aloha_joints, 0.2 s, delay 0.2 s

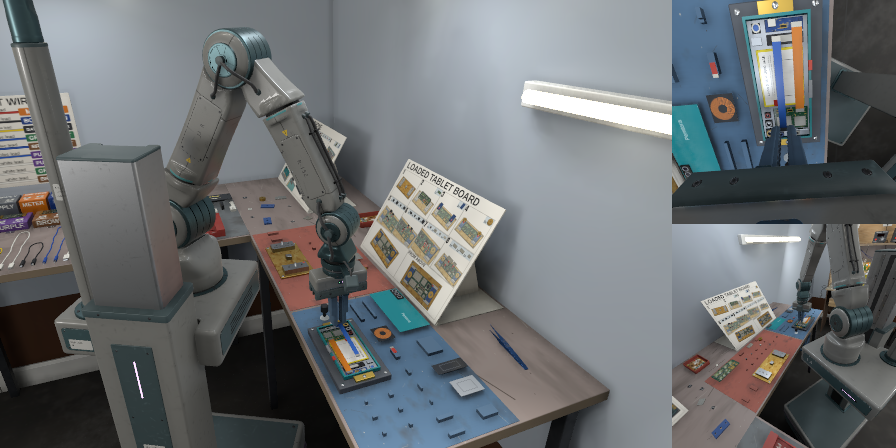R joints 105 23 2 131 3 27 -134, -20 -358 54, 3 1 -100, -47 88 -1, 8. Torso joints 490. Base. Camera -816 -456 636, 90 12 -41, 12 -99 0
[1.835, 0.394, 0.029, 2.289, 0.046, 0.473, -2.339, 0.07, 0.490, 0.000, 0.000, 0.000]

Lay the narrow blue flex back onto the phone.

[1.886, 0.424, 0.031, 2.278, 0.050, 0.459, -2.392, 0.06, 0.490, 0.000, 0.000, 0.000]
